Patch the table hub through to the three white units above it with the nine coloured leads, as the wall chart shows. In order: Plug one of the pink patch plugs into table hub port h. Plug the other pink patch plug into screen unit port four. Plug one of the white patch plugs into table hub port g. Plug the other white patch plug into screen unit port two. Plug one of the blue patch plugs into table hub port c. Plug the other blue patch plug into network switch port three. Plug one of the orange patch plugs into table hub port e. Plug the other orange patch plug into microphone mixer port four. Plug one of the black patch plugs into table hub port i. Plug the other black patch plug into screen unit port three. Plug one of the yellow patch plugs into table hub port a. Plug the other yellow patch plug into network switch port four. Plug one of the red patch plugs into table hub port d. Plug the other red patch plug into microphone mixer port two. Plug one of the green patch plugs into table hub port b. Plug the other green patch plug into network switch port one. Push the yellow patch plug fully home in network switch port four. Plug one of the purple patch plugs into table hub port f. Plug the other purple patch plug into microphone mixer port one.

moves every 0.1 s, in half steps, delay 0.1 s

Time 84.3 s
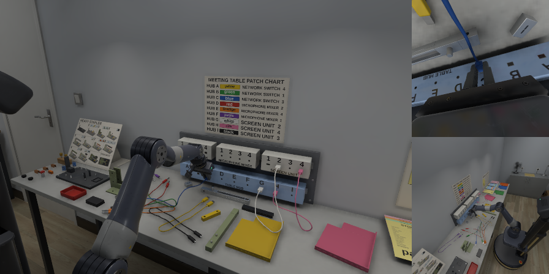C517 R500645539526584548412500547015e452569438

R509498515
R511498521
R512498523
R510498520
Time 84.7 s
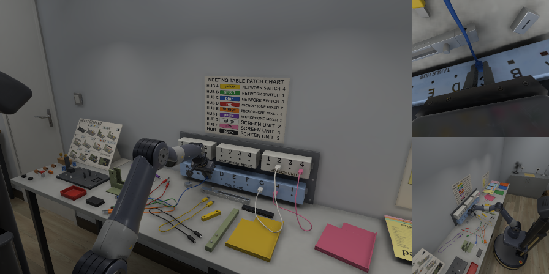C517 R501645541526584547412500547015e453571440

hold
hold
R504500507
R499500498
R498498497
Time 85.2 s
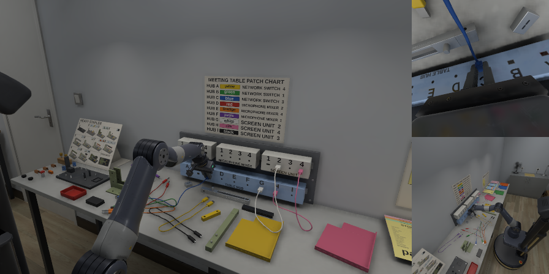C517 R501645541526584548412500547015e453570439

hold
R499498498
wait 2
R500498500
R500498500500500500515
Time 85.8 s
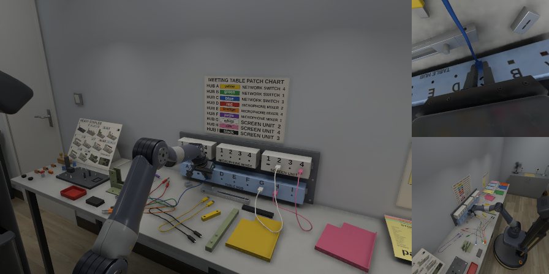C517 R501645541526583549412500547015e452570439

hold
hold
hold
R500494496
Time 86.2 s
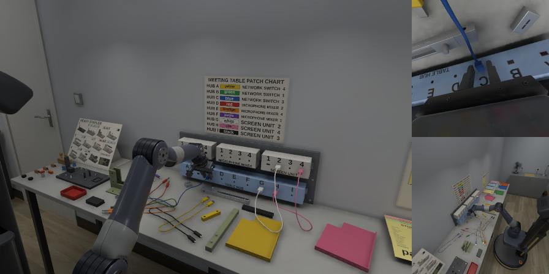C517 R501645542526583548412500547030e452570439

R492476486502498499500
R478456476502494499500
R453444473500480500500
R429446476498464501500
